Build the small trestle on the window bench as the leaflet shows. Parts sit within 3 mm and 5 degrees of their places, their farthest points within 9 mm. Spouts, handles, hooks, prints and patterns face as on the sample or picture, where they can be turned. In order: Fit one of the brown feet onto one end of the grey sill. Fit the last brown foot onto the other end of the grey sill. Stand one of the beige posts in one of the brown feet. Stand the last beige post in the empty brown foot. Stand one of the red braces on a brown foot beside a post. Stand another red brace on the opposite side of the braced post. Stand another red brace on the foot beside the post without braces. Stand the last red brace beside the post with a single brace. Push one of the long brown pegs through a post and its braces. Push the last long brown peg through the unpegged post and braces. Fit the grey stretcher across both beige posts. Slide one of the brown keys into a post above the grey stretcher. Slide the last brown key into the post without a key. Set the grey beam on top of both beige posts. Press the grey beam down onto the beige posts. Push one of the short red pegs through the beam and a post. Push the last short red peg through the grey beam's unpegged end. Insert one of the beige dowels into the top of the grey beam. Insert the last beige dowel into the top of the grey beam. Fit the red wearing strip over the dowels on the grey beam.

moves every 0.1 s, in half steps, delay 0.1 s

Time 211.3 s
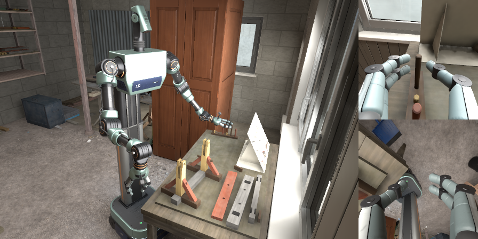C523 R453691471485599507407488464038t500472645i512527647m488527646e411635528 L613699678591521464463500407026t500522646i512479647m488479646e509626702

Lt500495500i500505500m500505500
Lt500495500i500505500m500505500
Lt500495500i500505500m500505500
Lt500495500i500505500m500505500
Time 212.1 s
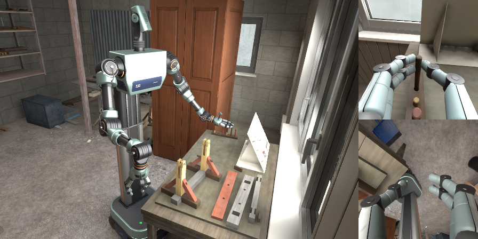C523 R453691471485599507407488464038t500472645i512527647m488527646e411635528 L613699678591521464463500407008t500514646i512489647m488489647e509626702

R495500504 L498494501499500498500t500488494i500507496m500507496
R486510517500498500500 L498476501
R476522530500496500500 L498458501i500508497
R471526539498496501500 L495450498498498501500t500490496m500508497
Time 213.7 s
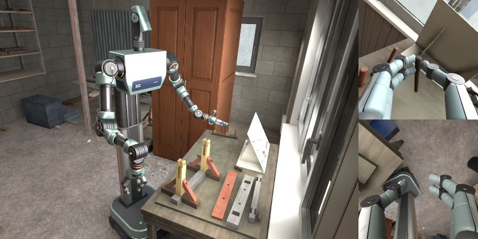C523 R448697479484599505409487462038t500472645i512527647m488527646e404639535 L597689663595526483501443418006t500512645i512488646m488489646e497620712

L468498472471482513500
L468498472471482513500
L469496470471482513500
L469496470469482513500
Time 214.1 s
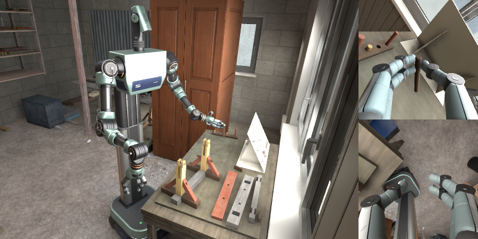C523 R448696479484599505409487462038t500472645i512527647m488527646e404639535 L591689657594533490518428434006t500512645i512488646m488489646e492623710

L470498471469482513500
L468498472471482513500
L468496472471482513500
L470496471471482513500
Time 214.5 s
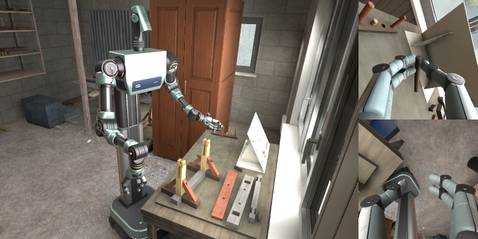C523 R448697479484599505409487462038t500472645i512527647m488527646e404639535 L584689650591540494534417455006t500512645i512488646m488489646e486626707

L471496473471482515500
L470496471470482515500
L468498472470482515500
L469498474471482515500
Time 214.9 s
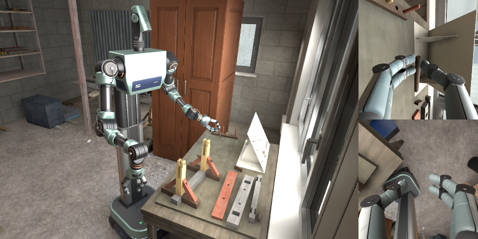C523 R448697479484599505409487462038t500472645i512527647m488527646e404639535 L578689644587549497548414480006t500512645i512488646m488489646e481629704

L469496474471480515500
L470496471471480515500
L470498471470482517500
L471498473470482517500
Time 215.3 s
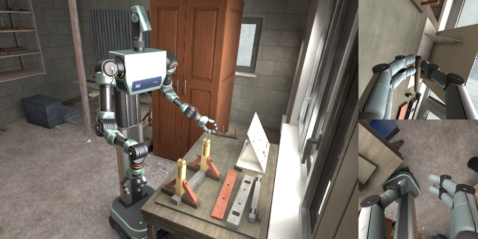C523 R447697479484599505409487462038t500472645i512527647m488527646e404639535 L571689638581559497559419506006t500512645i512488646m488489646e477632700

L471496473470482515500
L471498473471480515500
L469498474472482516500
L468496472470482517500
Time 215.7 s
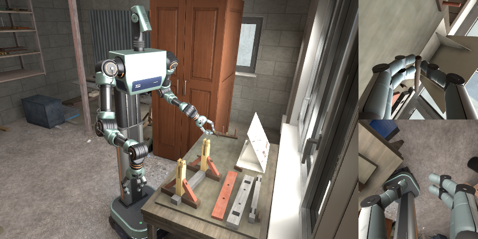C523 R447697479484599505409487462038t500472645i512527647m488527646e404639535 L565688632574567495565431531006t500512645i512488646m488489646e473633696

L469498474472482516500
L471498473472482516500
L471498473471482519500
L471498473470482517500
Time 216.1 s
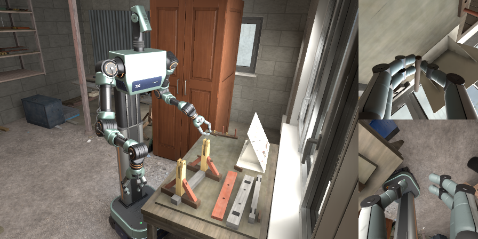C523 R447697479484599506409487462038t500472645i512527647m488527646e404639535 L558688625566574489567449554006t500512645i512488646m488489646e470635693

L470498476472482516500
L469498474471482519500
L469498474471482519500
L472498475472482516500
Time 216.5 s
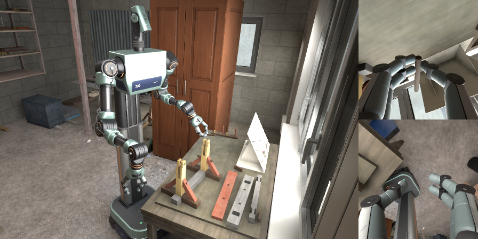C523 R447697479484599506409488462038t500472645i512527647m488527646e404639535 L552688619558579481563471572006t500512645i512488646m488489646e467635691

L470498476472482516500
L469498474471482519500
L469498474471484519500
L471498473471484519500
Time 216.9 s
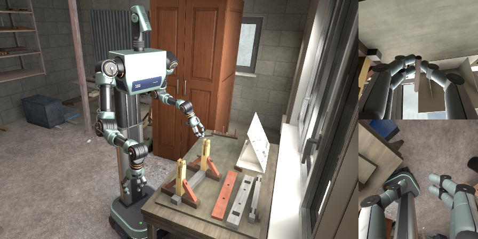C523 R447697479484599506409488462038t500472645i512527647m488527646e404639535 L545688613550582471555495583006t500512645i512488646m488489646e464635690

L472500475471484519500
L469500474471484519500
L469498474471484519500
L469498474471484519500
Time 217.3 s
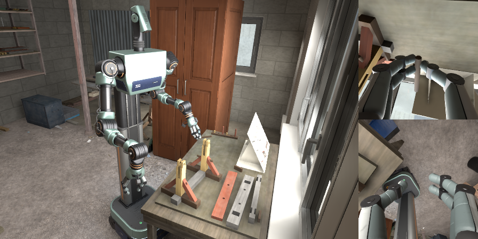C523 R447697479484599506409487462038t500472645i512527647m488527646e404639535 L539689607543581460543521588006t500512645i512488646m488489646e460634689

L469498474471484519500i500509496
L467500475469484520500
L469500474469484520500
L470500476471486519500
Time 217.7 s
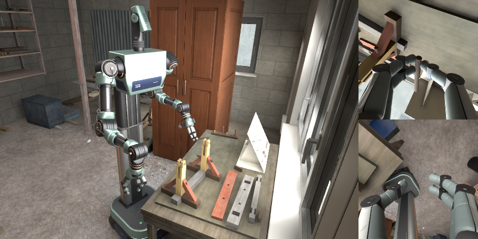C523 R447697479484599506409488462038t500472645i512527647m488527646e404639535 L532689601537576447528545585006t500512645i512489646m488489646e456632688

L469500474471486519500
L470500476471486519500
L471500478473488518500
L475500482479490516500
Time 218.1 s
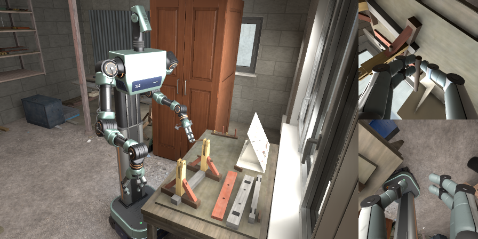C523 R447697479484599506409488462038t500472645i512527647m488527646e404639535 L526689595533569436512564576006t500512645i512489646m488489646e451631687

L484498487483492512500
L491498495
L496500500
hold
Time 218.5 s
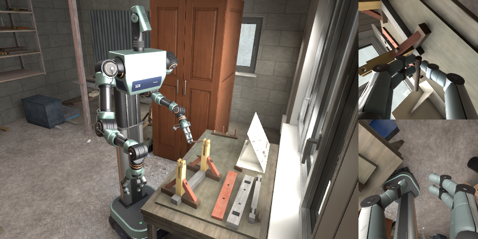C523 R447697479484599506409488462038t500472645i512527647m488527646e404639535 L524689593532566432506570571006t500512645i512489646m488489646e449630686

hold
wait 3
L500498504
hold
hold
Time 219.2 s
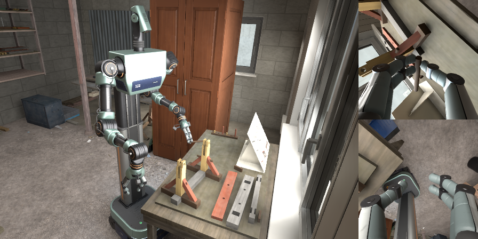C523 R447697479484599506409488462038t500472645i512527647m488527646e404639535 L524689593532566432506570571006t500512645i512489646m488489646e450630686

hold
B501497497
B504488490
B508476479
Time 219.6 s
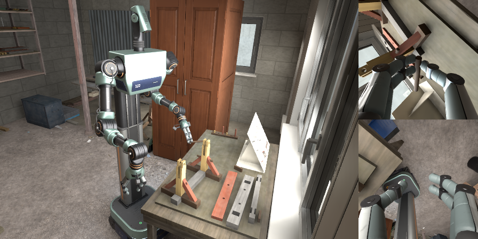C523 R445696478484599505408487463038t500472645i512527647m488527646e402639534 L523689591531566431507570571006t500512645i512489646m488489646e449630684

L495498494 B511463469
B514452460
B517444454
B518440450
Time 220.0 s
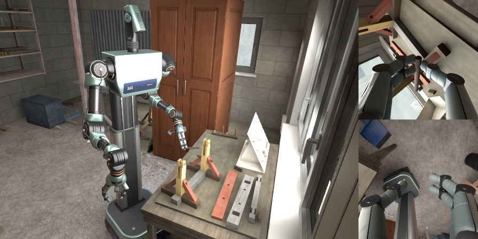C523 R419696459485599507405487473038t500472645i512527647m488527646e382639520 L508689563523566429514570570006t500512645i512489646m488489646e446630664

B518440449
B517442450
B515446455
B513453460
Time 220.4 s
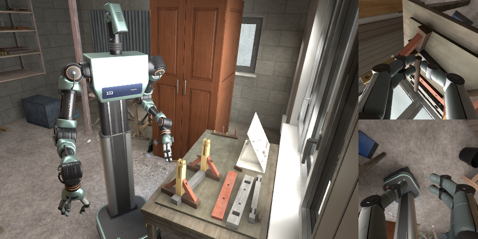C523 R381697439486599510402488488038t500472645i512527647m488527646e354639506 L485689528512566426525570567006t500512645i512489646m488489646e439630639

B511463468
B508475477
B504487489
hold
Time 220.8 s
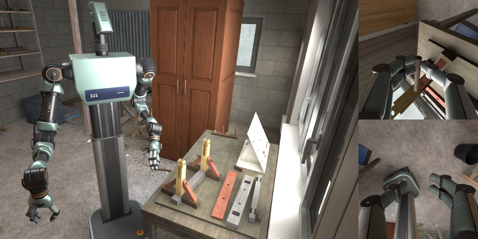C523 R361697432488599511401488495038t500472645i512527647m488527646e340639501 L471689513507566426530570565006t500512645i512489646m488489646e434630627

hold
hold
hold
hold
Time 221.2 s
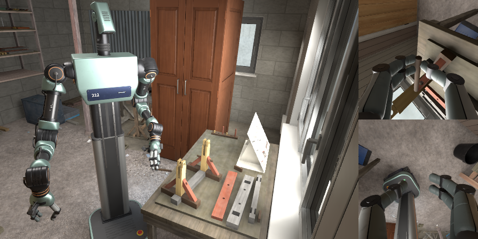C523 R363696434487599510401487495038t500472645i512527647m488527646e341639501 L473689515507566425529570565006t500512645i512489646m488489646e434630627

hold
hold
hold
hold
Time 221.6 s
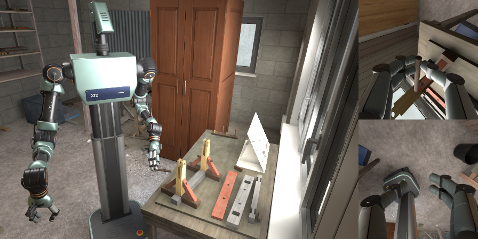C523 R362697433487599511401488495038t500472645i512527647m488527646e340639501 L472689514507566425529570565006t500512645i512489646m488489646e434630627

L501502507504504499500
L503506509510510499500
L502510511516514499500
L504512516518518499500
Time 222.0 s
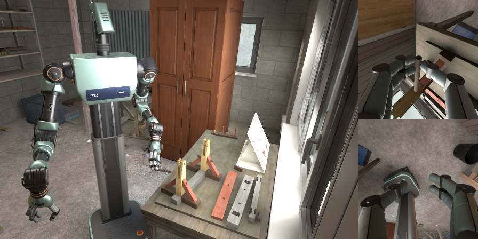C523 R362697433487599511401488495038t500472645i512527647m488527646e340639501 L472690516503571430534565568006t500512645i512489646m488489646e438631627

L506514519521520499500
L506514519523520498500
L507512516521518499500
L505510511516514499500
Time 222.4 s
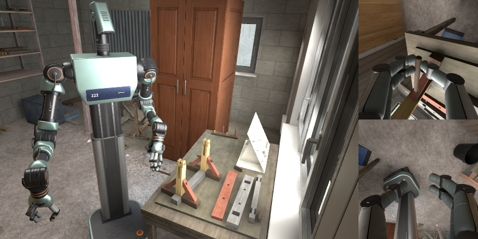C523 R362697433487599511401487495038t500472645i512527647m488527646e340639501 L474694520494581442544554571006t500512645i512489646m488489646e447634626

L513506499510510499500
L519502491
L516500493
hold
